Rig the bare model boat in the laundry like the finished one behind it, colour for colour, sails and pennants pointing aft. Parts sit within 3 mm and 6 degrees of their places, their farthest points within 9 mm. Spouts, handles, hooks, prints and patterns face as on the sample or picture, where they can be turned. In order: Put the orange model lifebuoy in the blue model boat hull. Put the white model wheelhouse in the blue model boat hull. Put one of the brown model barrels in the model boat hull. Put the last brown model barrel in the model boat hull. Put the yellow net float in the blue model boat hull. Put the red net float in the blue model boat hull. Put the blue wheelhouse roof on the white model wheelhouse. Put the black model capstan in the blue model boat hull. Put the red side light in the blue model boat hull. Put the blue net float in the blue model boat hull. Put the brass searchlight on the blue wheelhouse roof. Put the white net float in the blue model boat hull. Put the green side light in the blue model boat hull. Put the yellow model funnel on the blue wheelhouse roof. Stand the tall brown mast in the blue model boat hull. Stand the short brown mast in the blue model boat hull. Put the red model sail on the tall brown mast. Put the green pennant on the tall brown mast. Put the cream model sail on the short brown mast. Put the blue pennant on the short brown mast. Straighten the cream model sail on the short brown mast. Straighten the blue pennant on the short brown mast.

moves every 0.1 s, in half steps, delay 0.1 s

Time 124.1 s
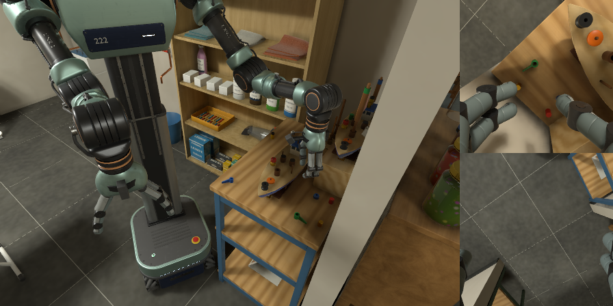C538 R443616341500600500593500538126t500425646i512574647m488574647e402577408 L554638404499600500488500599038t500529645i512473647m488473646e513589472

R496542501e499540496 L496542501e498542494
R496538501e499538496 L497536500e500540493
R497540502e499538496 L497538500e500540493
R497542502e499538496 L498540501e499540496
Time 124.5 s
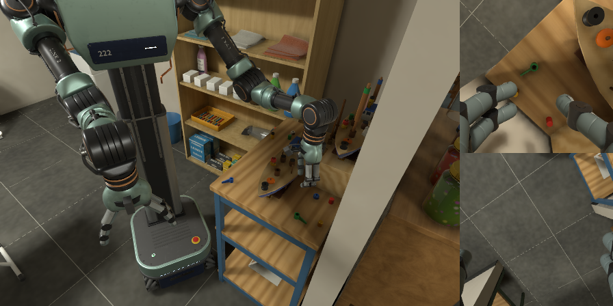C538 R443626341500600500593500538126t500425646i512574647m488574647e402586408 L554648404499600500488500599038t500529645i512473647m488473646e513598472

R497538502e499538496 L497538502e499540496
R497540502e499538496 L497540502e499542496
R497538502e499538496 L497538502e501540494
R497540502e499538496 L498538501e499540496
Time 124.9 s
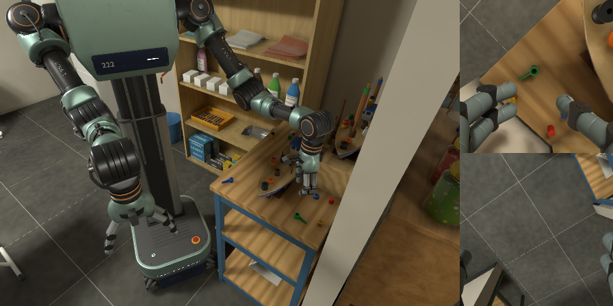C538 R443634342500600500593500538126t500425646i512574647m488574647e402595408 L554655404499600500488500599038t500529645i512473647m488473646e513607472

R498540501e499538496 L498538501e499540496
R498540501e499538496 L497538502e499540496
R496538501e499538496 L496538501e499540496
R496536501e499538496 L497536500e501540494
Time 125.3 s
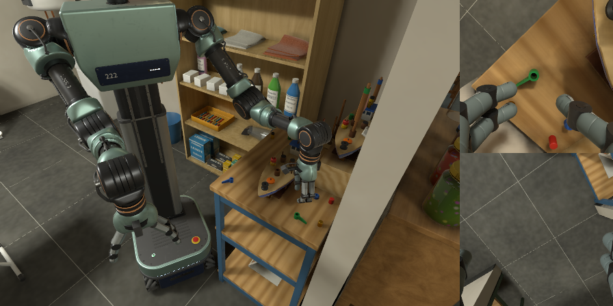C538 R443644342500600500593500538126t500425646i512574647m488574647e402603408 L554665404499600500488500599038t500529645i512473647m488473646e513616472

R497540502e499540496 L498538501e501542494
R498542501e499540496 L497540502e499542496
R497540502e500540497 L497540502e499540496
R497536502e499538496 L498536501e499540496
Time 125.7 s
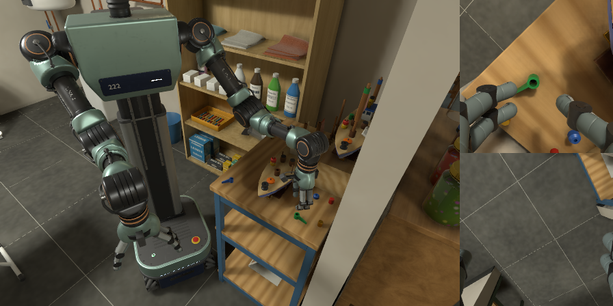C538 R443653342500600500593500538126t500425646i512574647m488574647e402612408 L554674404499600500488500599038t500529645i512473647m488473646e513625472

R497526502e501536494 L498526501e502538496
R498514501e501522494 L497512500e501524494
hold
hold
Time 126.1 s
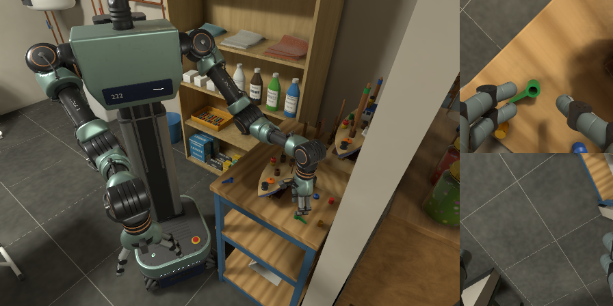C538 R443659342500600500593500538126t500425646i512574647m488574647e402620407 L554680404499600500488500599038t500529645i512473647m488473646e513633472

hold
hold
hold
L516500511499502496500
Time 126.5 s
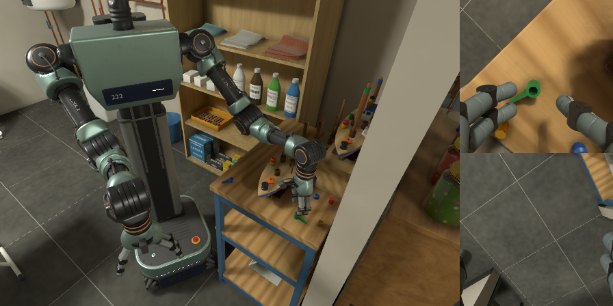C538 R443659342500600500593500538126t500425646i512574647m488574647e402620407 L554680404499600500488500599038t500529645i512473647m488473646e513633472

L537498520500504490500
L561498532500504483500
L579500538498506477500
L592500546498506474500
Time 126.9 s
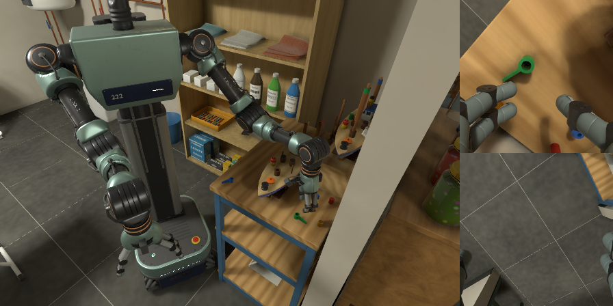C538 R443659342500600500593500538126t500425646i512574647m488574647e402620407 L564681409508600500490501600038t500528645i512473647m488473646e516632475

L596500548498506474500
L591502544498508474500
L580506540499508476500
L559512528500504483500
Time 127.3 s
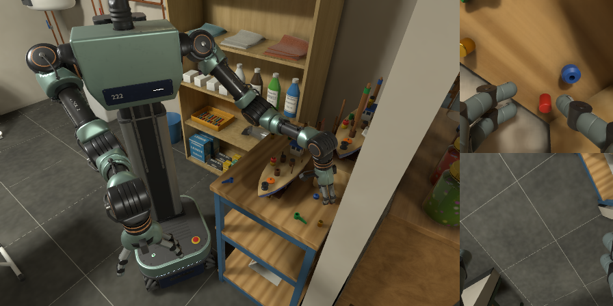C538 R443659342500600500593500538126t500425646i512574647m488574647e402620407 L584682418526597497496504600038t500528645i512473647m488473646e522630483

L534514519500502490500
L516508511
L504502505500500497500
L498498501
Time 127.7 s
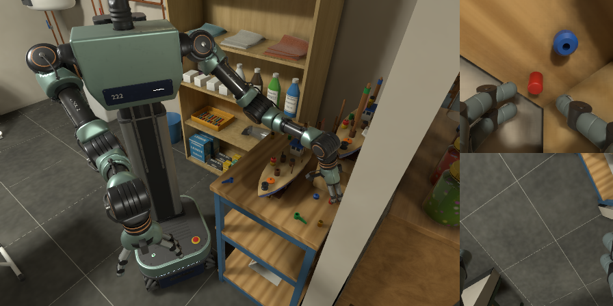C538 R443659341500600500593500538126t500425646i512574647m488574647e402620407 L591684421532595497498504600038t500528645i512473647m488473646e523629486

hold
hold
hold
L497496500
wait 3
L496508501t500495500i500505500m500504500
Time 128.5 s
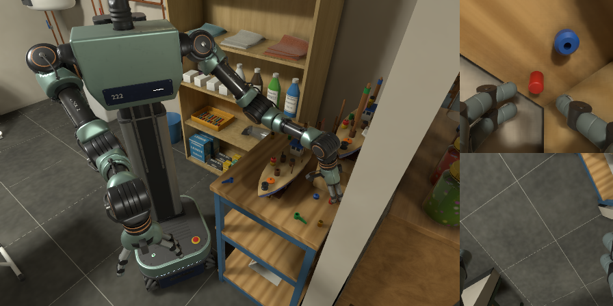C538 R443659342500600500593500538126t500425646i512574647m488574647e402620407 L591684421532595497498504600038t500528645i512473647m488473646e523629486

L497516502
L497520502t500495500i500505500m500504500
L498518501t500495500i500505500m500504500
L498518501m500504500
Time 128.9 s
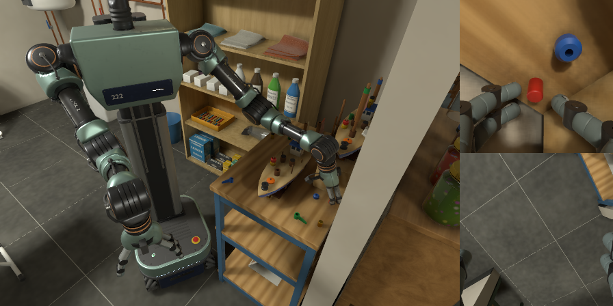C538 R443659342500600500593500538126t500425646i512574647m488574647e402620407 L591688421532595497498504600029t500523645i512478647m488477646e522629485

L497514502t500496499i500503499
L497508502t500499500i500501500
Lt500495499i500504499m500503499
Lt500501500i500499500m500499500
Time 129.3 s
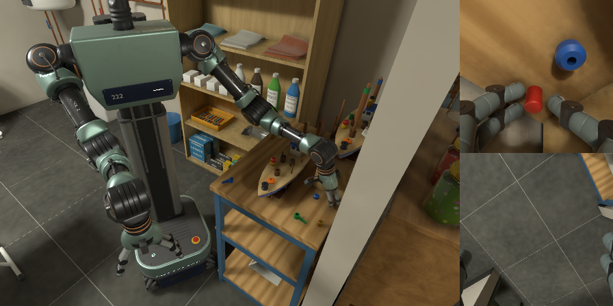C538 R443659342500600500593500538126t500425646i512574647m488574647e402620407 L591691421532595497498504600022t500520645i512481646m488480646e522630484

Li500500501m500501500
Lt500497501i500503501m500503501
Lt500496501
Li500506499m500504500
Lt500495500i500506500m500505500
Lt500494500i500506500m500505500
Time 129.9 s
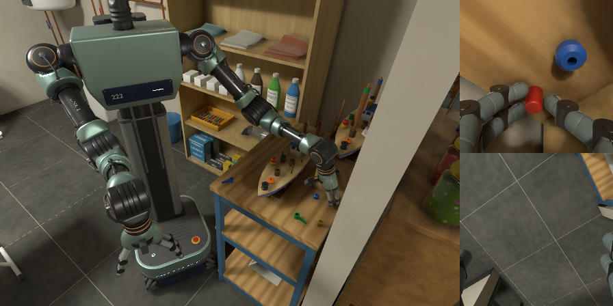C538 R443659342500600500593500538126t500425646i512574647m488574647e402620407 L591691421532595497498504600015t500516646i512485647m488484647e522630484

Lt500494500i500505500m500505500
Lt500496498i500503499m500502499
Lt500491495i500507496m500507496
Lt500485492i500511494m500512494
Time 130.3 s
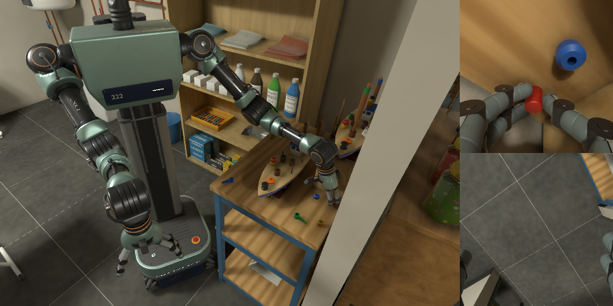C538 R443659342500600500593500538126t500425646i512574647m488574647e402620407 L591691421532595497498504600009t500513647i512488647m488486647e522630484

Lt500484492i500513494m500512495
L496494501
L494478502
L489460506500496500500
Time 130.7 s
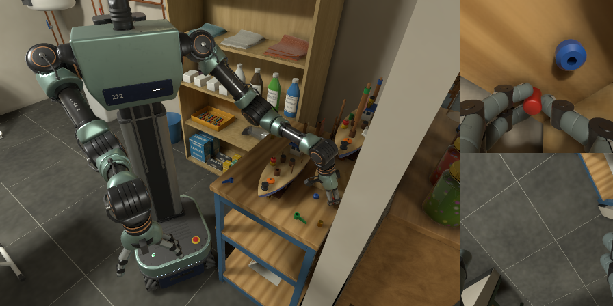C538 R443659342500600500593500538126t500425646i512574647m488574647e402620407 L591691421532595497498504600006t500511645i512489646m488488646e522630484

L476446515498484501500
L462442523500474503500
L452448529500468503500
L447456530500464503500
